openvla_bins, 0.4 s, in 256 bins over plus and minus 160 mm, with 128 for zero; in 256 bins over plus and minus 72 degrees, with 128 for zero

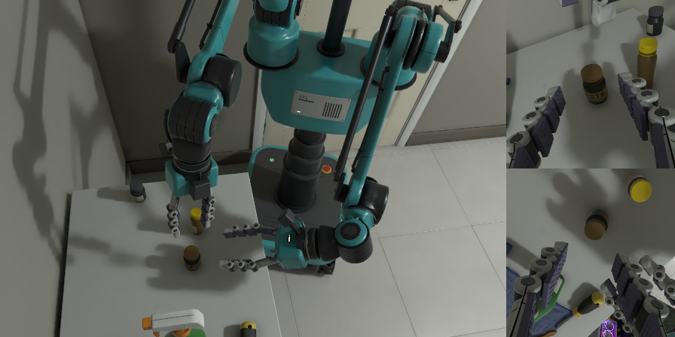R -124 109 866, -11 73 67, 87 -26 42, 50. L -49 168 910, -94 11 32, 10 -80 59, 59. Camera 934, 6 -59 -80

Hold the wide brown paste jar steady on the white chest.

done
